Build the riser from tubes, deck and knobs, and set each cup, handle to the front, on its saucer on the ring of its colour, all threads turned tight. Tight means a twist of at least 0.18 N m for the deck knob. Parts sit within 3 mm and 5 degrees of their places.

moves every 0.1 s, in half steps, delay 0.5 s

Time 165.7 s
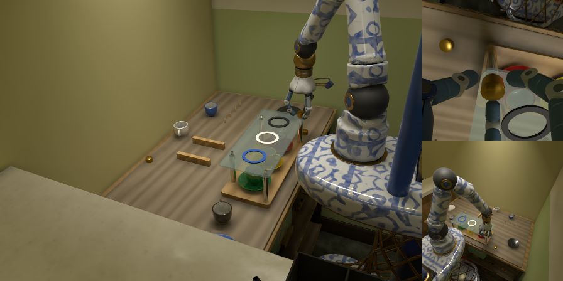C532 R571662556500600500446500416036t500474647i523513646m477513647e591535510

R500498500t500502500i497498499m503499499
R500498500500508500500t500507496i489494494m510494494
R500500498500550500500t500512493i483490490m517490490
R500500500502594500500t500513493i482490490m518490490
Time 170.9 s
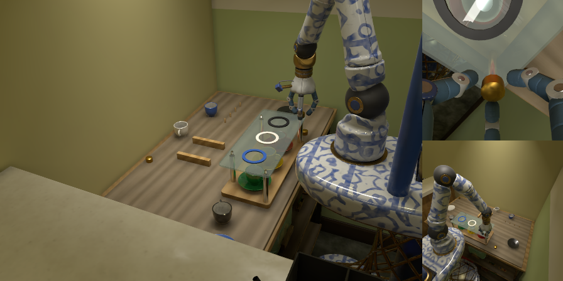C532 R571662556501600500512500599038t500473647i523513646m476513647e582536508

R500498500500382500500
R500500500500382500500
R500500500500382500500
R500500500500382500500
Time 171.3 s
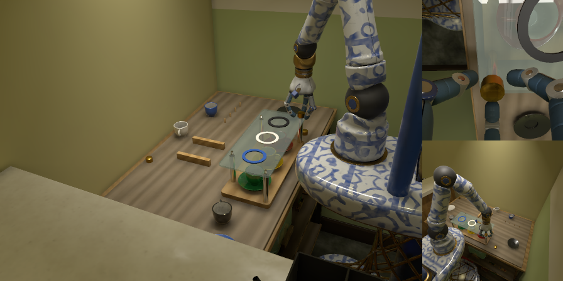C532 R572663556501600501430500572038t500473647i523513646m476513647e585535508

R500500500500382500500
R500500500500382500500
R500500500500382500500t500503500i498499500m503499500
R500498500500382500500t500509500i493497500m508496500
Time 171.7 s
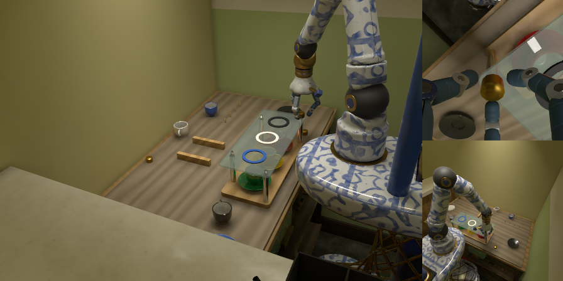C532 R572662556500600501400500491038t500473647i523513646m476513647e588535509

R500498500500390500500t500507500i495497500m506497500
R500500500500432500500t500505498i494497498m507496497
R500500500500476500500t500501500i499499500m502499500
Ri497498501m502499500
